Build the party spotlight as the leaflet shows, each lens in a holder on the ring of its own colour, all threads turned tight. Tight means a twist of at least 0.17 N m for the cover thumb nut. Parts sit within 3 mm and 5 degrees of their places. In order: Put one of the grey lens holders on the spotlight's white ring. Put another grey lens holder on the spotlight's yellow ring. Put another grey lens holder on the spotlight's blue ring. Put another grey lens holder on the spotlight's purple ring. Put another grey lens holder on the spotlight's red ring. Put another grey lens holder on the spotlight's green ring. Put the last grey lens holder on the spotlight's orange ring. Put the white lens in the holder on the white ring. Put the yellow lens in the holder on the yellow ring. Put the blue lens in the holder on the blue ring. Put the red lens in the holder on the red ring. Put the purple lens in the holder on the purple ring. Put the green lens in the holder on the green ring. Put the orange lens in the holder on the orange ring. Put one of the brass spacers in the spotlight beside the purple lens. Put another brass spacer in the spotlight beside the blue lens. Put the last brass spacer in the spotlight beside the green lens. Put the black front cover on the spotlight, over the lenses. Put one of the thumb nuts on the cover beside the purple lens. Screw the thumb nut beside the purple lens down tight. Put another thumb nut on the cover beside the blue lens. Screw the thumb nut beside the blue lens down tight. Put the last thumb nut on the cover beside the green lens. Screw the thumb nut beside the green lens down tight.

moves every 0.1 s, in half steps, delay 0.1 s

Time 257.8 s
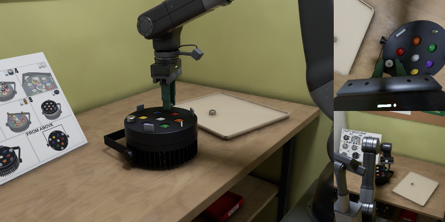C520 R498573469500600500467500406031e556467416

R501500498500476500500
R501500498500450500500
R503498500500418500500
R503498500500398500500
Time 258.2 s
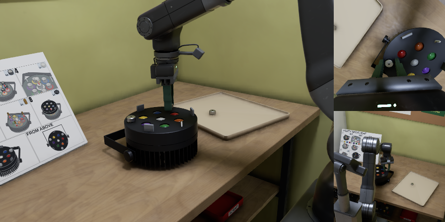C520 R497573469501600500504500400031e556467416

R503498500500394500500
R501498498500392500500
R501498498500392500500
R501500498500392500500
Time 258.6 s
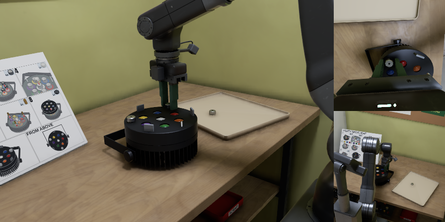C520 R498573469500600501576500435031e557467415

R503500500500392500500
R503498500500392500500
R501498498500392500500
R501498498500392500500
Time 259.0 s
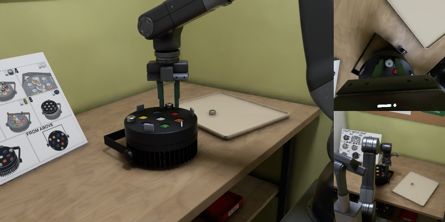C520 R498573469500600501599500511031e557467415

R501500498498392499500
R503498500500392500500
R502498501500390500500
R503498500501390498500
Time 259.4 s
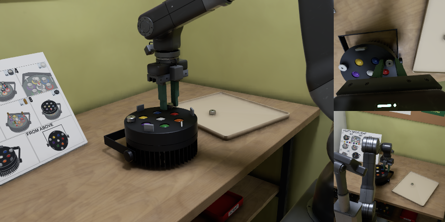C520 R498573469500600500559500581031e557467416

R501500498501392498500
R501500498500392500500
R501498498500392500500
R501498498500392500500
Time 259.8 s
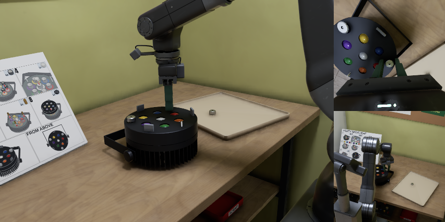C520 R498573469500600500481500598031e557467416

R501498498500392500500
R503500500500392500500
R503498500500392500500
R501498498500392500500
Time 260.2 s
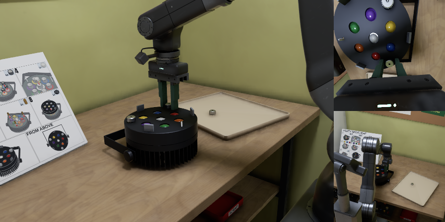C520 R498573469500600500415500553031e557467416

R501498498500392500500
R501500498500392500500
R502500501500392500500
R502498501500392500500
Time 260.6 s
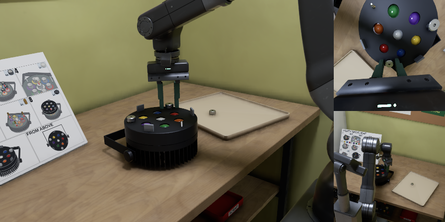C520 R497574469500600500403500474031e556467416

R501498498500392500500
R501498498500416500500
R501498498502460501500
R503498500502490501500
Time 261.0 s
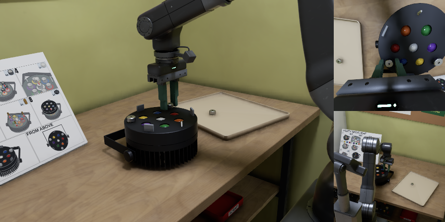C520 R497573469500600500434500425031e556467416

hold
hold
R501500498
hold
hold
R503500500
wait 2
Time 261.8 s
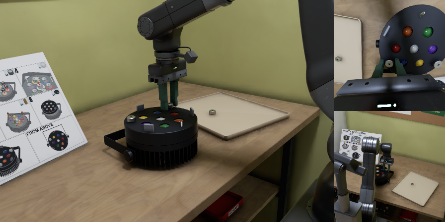C520 R498574469500600501434501425031e557467416

hold
R501498498500500500469
hold
hold
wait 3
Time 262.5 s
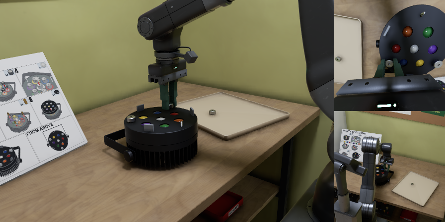C520 R498574469500600501434501425022e556467416

R501500498500524500500
R501500498499564502500
R501500498499594502500
R501500498500602500500
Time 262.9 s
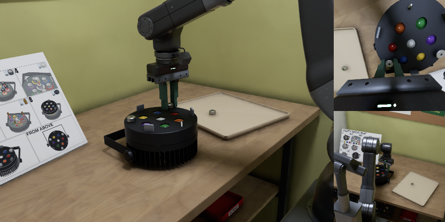C520 R498574469500600500409500458022e556467416

R501500498500602500500
R501500498500604500500
R501498498500604500500
R501498498500604500500
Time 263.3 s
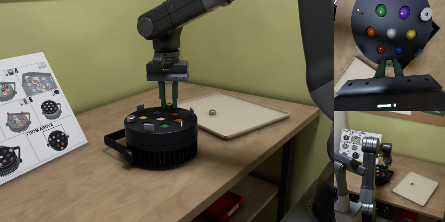C520 R498574469500600500406500535022e556467416

R501498498502604501500
R501498498502604501500
R501498498502604501500
R501498498500602503500
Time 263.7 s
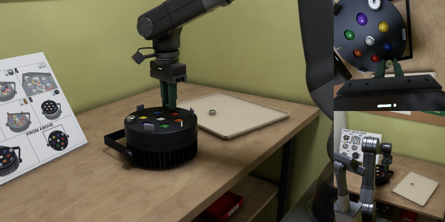C520 R498574469501600500459500591022e556467416

R501498498500602503500
R501498498500604500500
R501498498500604500500
R501498498500604500500
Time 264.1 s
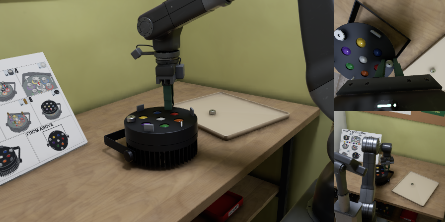C520 R498574469500600500535500594022e556467416

R501498498500604500500
R501498498502604501500
R501498498502604501500
R501498498500602500500
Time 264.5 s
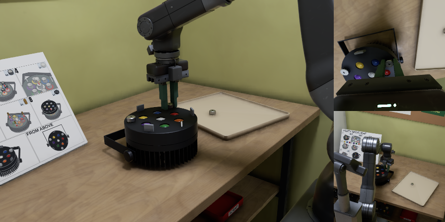C520 R498574469500600500591500541022e556467416

R501498498500602500500
R501498498500604500500
R501498498502604501500
R501498498502604501500
